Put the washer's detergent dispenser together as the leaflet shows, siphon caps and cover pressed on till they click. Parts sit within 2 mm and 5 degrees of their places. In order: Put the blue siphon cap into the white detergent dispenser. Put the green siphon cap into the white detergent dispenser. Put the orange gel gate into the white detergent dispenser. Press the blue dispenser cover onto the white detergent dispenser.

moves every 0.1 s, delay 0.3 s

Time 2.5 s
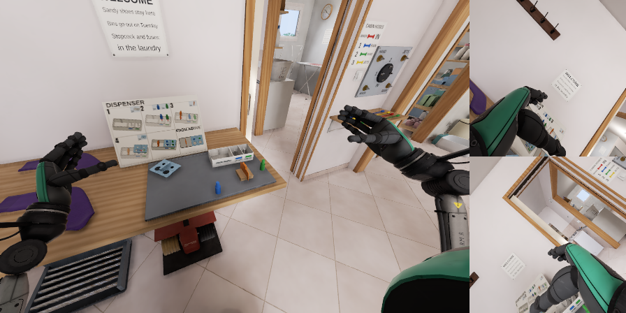C536 R578541345405486528531474591096t515488623i521606624m504606625r487607622l472604602e591602243 L417556332552483584583536457096t515512623i521394624m504394625r487393622l472396602e433608207 E484532

hold
B503500496
B510500485
B519500470
B528499457
B535498447
B539498440
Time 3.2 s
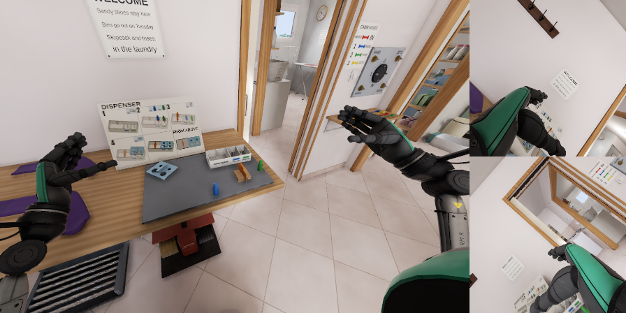C536 R578541345405485528531474591096t515488623i521606624m504606625r487607622l472604602e590602244 L417556332552483584583536457096t515512623i521394624m504394625r487393622l472396602e433609207 E484532

B540498438
B539498440
B535498447
B528499457
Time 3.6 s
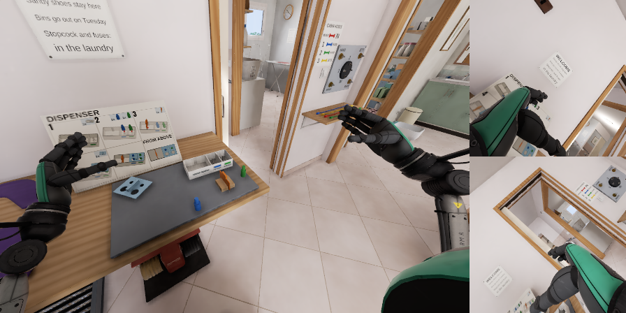C536 R578541345405486529531474591096t515488623i521606624m504606625r487607622l472604602e591602243 L417557332552483584583536456096t515512623i521394624m504394625r487393622l472396602e434608203 E484532

B519499470
B509500484
hold
hold
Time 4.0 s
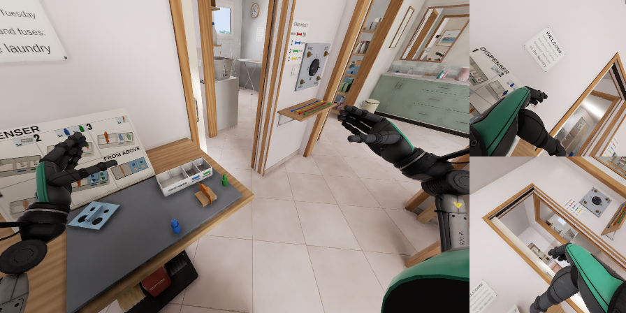C536 R578541345405486528531475592096t515488623i521606624m504606625r487607622l472604602e591602242 L417557332552483584583536456096t515512623i521394624m504394625r487393622l472396602e433608204 E484532

hold
hold
hold
hold
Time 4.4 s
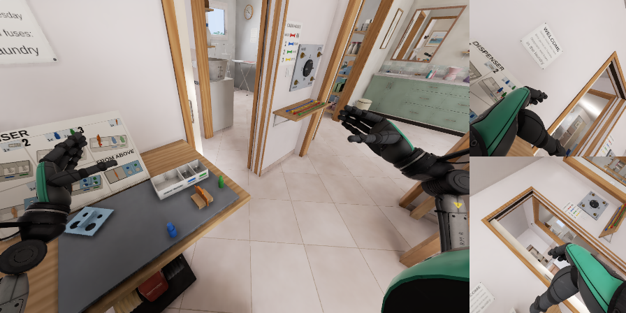C536 R578541345405486528531474591096t515488623i521606624m504606625r487607622l472604602e591602244 L417556332552483584583536457096t515512623i521394624m504394625r487393622l472396602e432609208 E484532

hold
E501500
E514502
E541507
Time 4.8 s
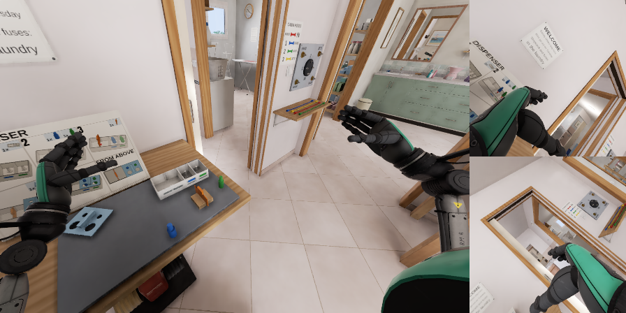C536 R578541345405486528531474591096t515488623i521606624m504606625r487607622l472604602e591602243 L417557332552483584583536457096t515512623i521394624m504394625r487393622l472396602e433608207 E484532

E575512
E602516
E613518
E604516
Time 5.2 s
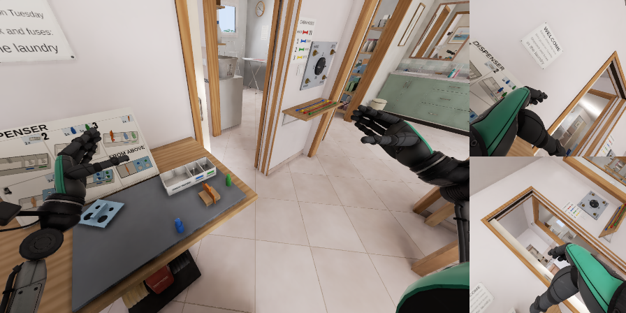C537 R588541338408486537539474588096t515488623i521606624m504606625r487607622l472604602e591601235 L426556339559483579579536450096t515512623i521394624m504394625r487393622l472396602e431608213 E489533

E577512
hold
hold
hold
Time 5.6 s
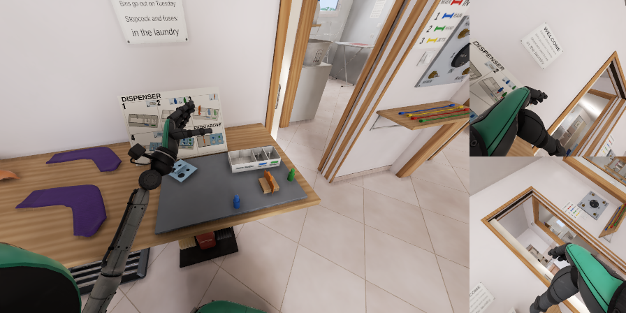C541 R626540291433486573573474563096t515488623i521606624m504606625r487607622l472604602e585600197 L481555362587483546549536421096t515512623i521394624m504394625r487393622l472396602e431607246 E515537

hold
hold
hold
hold
Rm500499500
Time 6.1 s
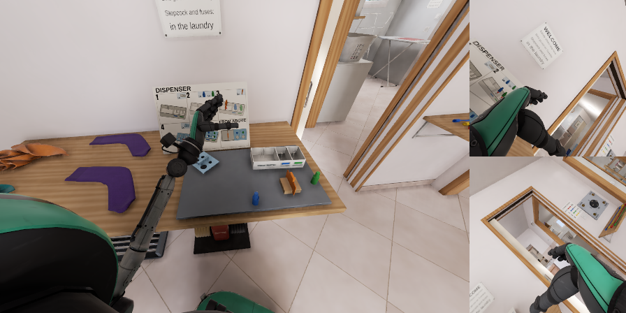C542 R632539278441486579580474555096t515488623i521606624m504606625r487607622l472604602e581600189 L495555363591483537541536416096t515512623i521394624m504394625r487393622l472396602e433607254 E521538

Ri498500500m500485500r500492501l500499501
Ri496500500m500453485r500462496l502480507
Ri495500500m501446465r502438471l505448498
Rm502460454r502448450l507438471
Ri498500500m502484466r503476452l505461452
Rl502488465
Rm501499495l500501484
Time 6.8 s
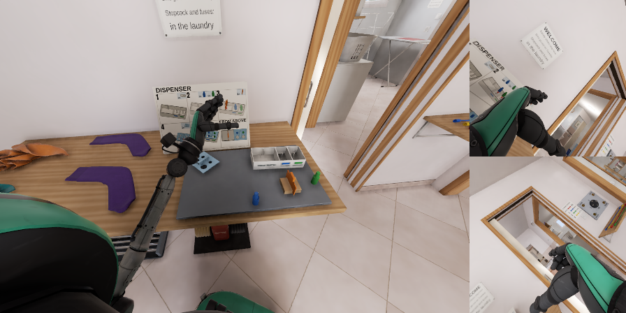C542 R632539278441486579580474555080t515488623i517606624m504560609r487564615l474578609e581600189 L495555363591483537541536416096t515512623i521394624m504394625r487393622l472396602e433607254 E521538

hold
Rr500500499l500501497 Lm500501500
Li498500500m500515500r500508501l500501501
Li496500500m500547485r500538496l502520507
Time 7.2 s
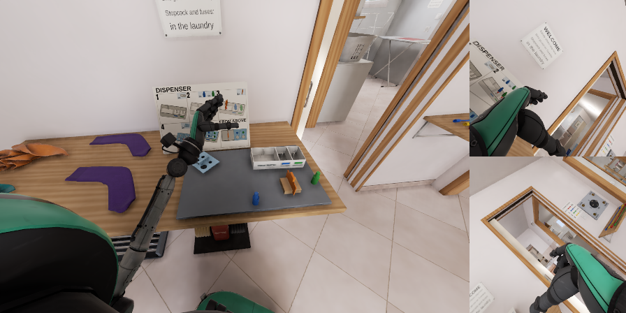C542 R632539278441486579580474555072t515488623i515605624m506544575r490540567l479538563e581600189 L495555363591483537541536416096t515512623i521394624m504394625r487393622l472396602e433607254 E521538

Li495500500m501554465r502562471l505552498
Lm502540454r502552451l507562471
Li498500500m502516466r503524452l505539452
Ll502512465
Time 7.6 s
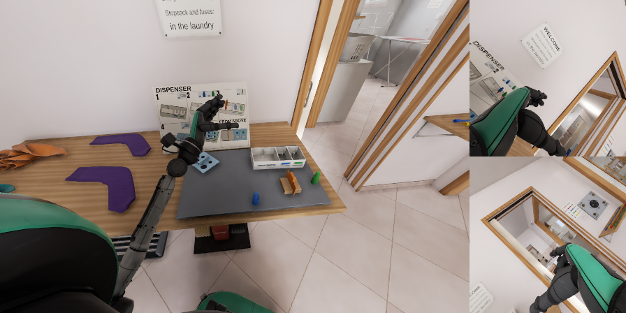C542 R632539278441486579580474555072t515488623i515606624m507544575r490540566l478539560e581600189 L495555363591483537541536416092t515512623i519395624m504416623r487408623l472402605e433607254 E521538

Lm501501495l500499484
hold
Lm500500499l500499497
R499498501501499502500
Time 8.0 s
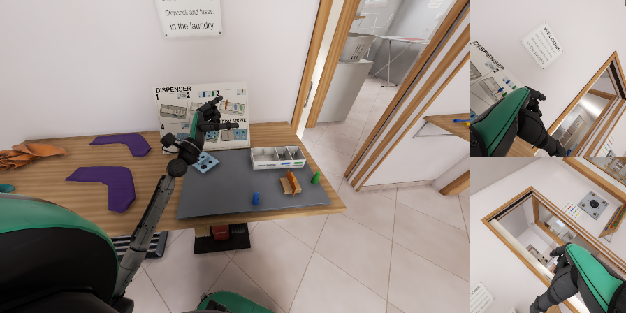C542 R632539278441486579580474555072t515488623i515606624m507544575r490540566l478539560e581600189 L495555363591483537541536416072t515512623i515395624m506456576r490460568l479462565e433607254 E521538

R498496502502498504500
R497493504503497507500
R497490505504496510500
R496487506505494513500
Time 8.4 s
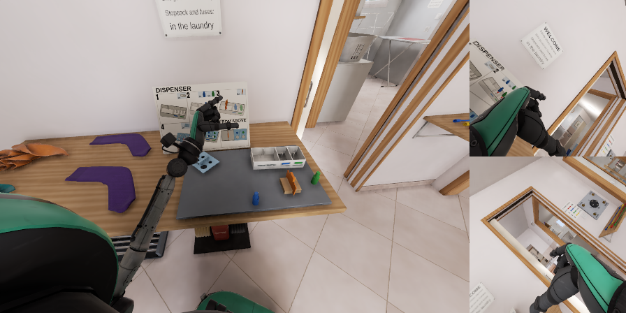C542 R632539278441485579580475555072t515488623i515606624m507544575r490540566l478539560e581600189 L495555363591483537541536416072t515512623i515394624m506456574r490460567l478461560e433607254 E521538

R495484507506492517500
R494481509506490520500e505499503
R494480509507489523500e505498503
R494479509508487525500e504499505
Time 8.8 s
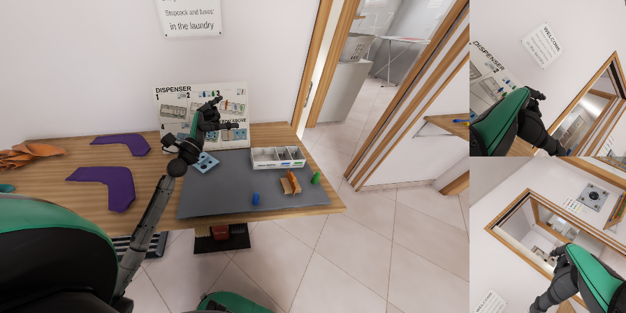C542 R631535280439472574579482559072t515488623i515606624m507544575r490540566l478539560e582600191 L495555363591483537541536416072t515512623i515394624m506456574r490460567l478461560e433607254 E521538

R494478510508484528500
R494477511508482531500
R495478512508480534500
R496480513508477536500
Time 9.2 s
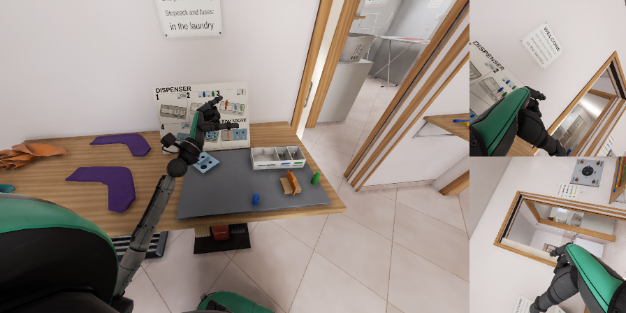C542 R628526283441445560571500570072t515488623i515606624m507544575r490540566l478539560e584600193 L495555363591483537541536416072t515512623i515394624m506456574r490460567l478461560e433607254 E521538

R497482515507475538500
R497484517506472540500
R497487519506470541500e506499512
R496491521505468543500e505500514
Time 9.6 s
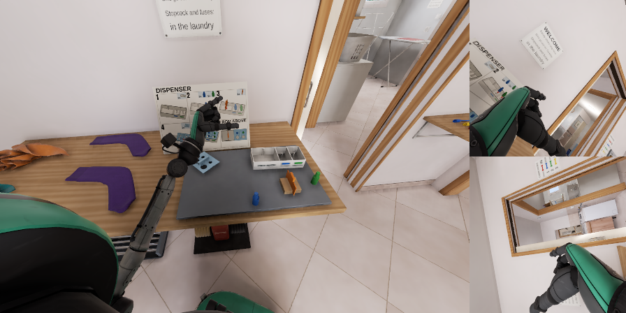C542 R627515287462415536543518589072t515488623i515606624m507544575r490540566l478539560e586600197 L495555363591483537541536416072t515512623i515394624m506456574r490460567l478461560e433607254 E521538

R494495524504466544500e506499513
R491499528503464545500e507497511
R488503531502463546500e507496512
R484507533501462547500e508496511
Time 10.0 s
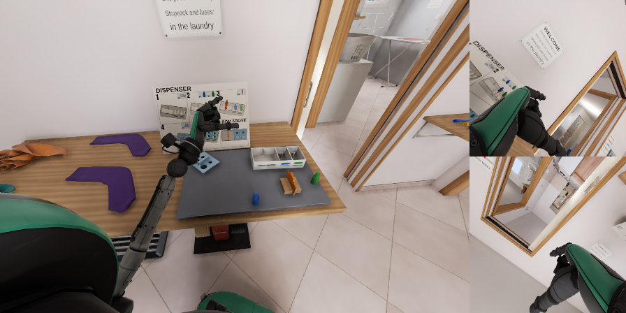C542 R627509295507402520489519598072t515488623i515606624m507544575r490540566l478539560e589599202 L495555363591483537541536416072t515512623i515394624m506456574r490460567l478461560e433607254 E521538

R479511534500461548500e508496511
R474514535498461548500
R468517536496462548500e508494511
R462520534495463549500e508494511
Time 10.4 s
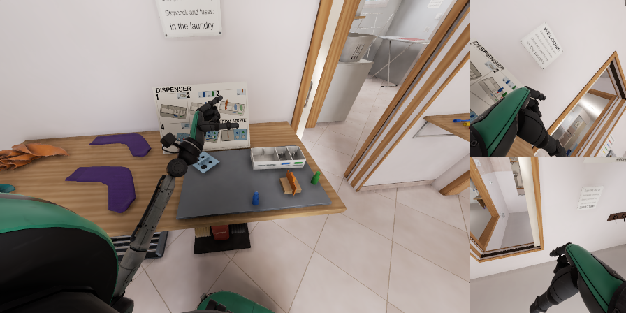C542 R624511308555423532437488577072t515488623i515606624m507544575r490540566l478539560e592598207 L495555363591483537541536416072t515512623i515394624m506456574r490460567l478461560e433607254 E521538

R456521532494464549500e508494512
R450521530492465549500e509493513
R443520527489467548500e510491516
R435519523486470547500e511489519
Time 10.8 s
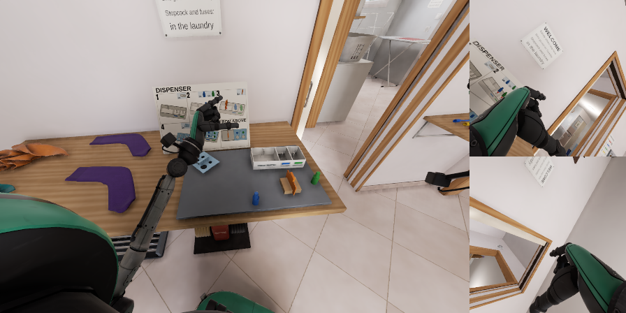C542 R612520325566471569431439540072t515488623i515606624m507544575r490540566l478539560e594596212 L495555363591483537541536416072t515512623i515394624m506456574r490460567l478461560e433607254 E521538

R429520518484473544500e511487521
R427521511481476542500e511485522
R429524504478480539500e511484522
R435527498477484535500e511484521
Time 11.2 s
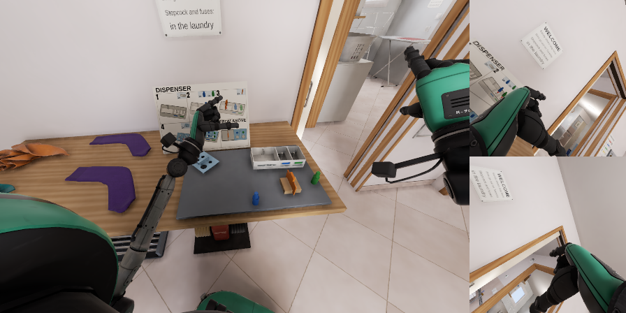C542 R587530337529519594473408527072t515488623i515606624m507544575r490540566l478539560e598593219 L495555363591483537541536416072t515512623i515394624m506456574r490460567l478461560e433607254 E521538

R441529493476488531500e511483519
R448531488475491528500e510483518
R456532485475495525500e509483516
R464533483475498521500e508484514
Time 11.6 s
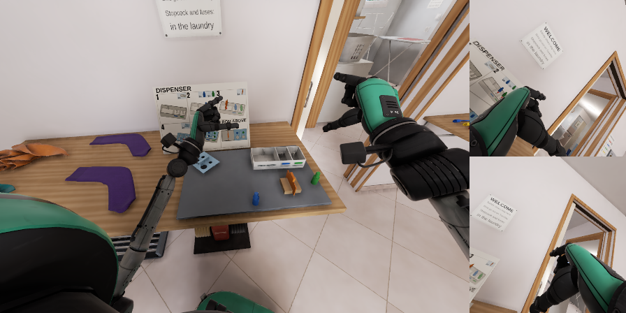C542 R556542340483549586515415551072t515488623i515606624m507544575r490540566l478539560e601588228 L495555363591483537541536416072t515512623i515394624m506456574r490460567l478461560e433607254 E521538

R471532482476501517500e507484513
R477531481478503514500e506485512
R483529481480505511500e506486510
R488527482482506509500e505487509
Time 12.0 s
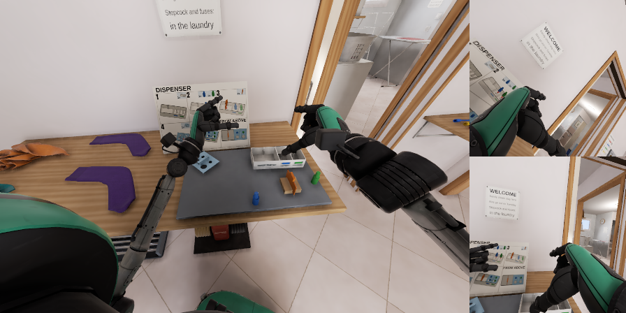C542 R535556334455563564536448577072t515488623i515606624m507544575r490540566l478539560e605581235 L495555363591483537541536416072t515512623i515394624m506456574r490460567l478461560e433607254 E521538

R492524484485507507500e504489508
R495521485487507505500e503491507
R497517487489506504500e503492506
R499514489491505503500e502493505
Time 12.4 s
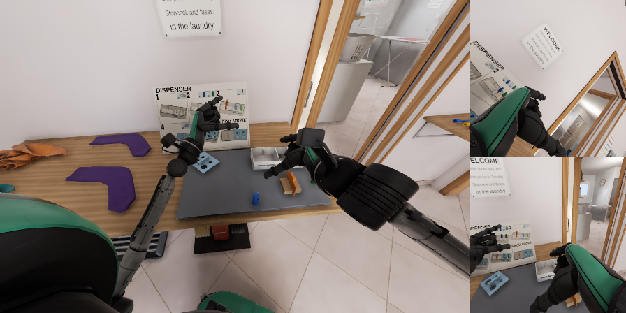C542 R527569325447570548549479585072t515488623i515606624m507544575r490540566l478539560e607576239 L495555363591483537541536416072t515512623i515394624m506456574r490460567l478461560e433607254 E521538

R500511492493504501500e502495504
R500506495495503501500e501496502
R500503497e500497501
hold
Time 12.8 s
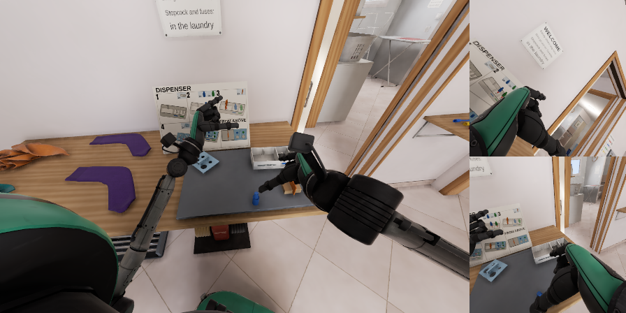C542 R526577319446573542558496581072t515488623i515606624m507544575r490540566l478539560e608572241 L495555363591483537541536416072t515512623i515394624m506456574r490460567l478461560e433607254 E521538

hold
hold
hold
R497509502t500501500i500499500
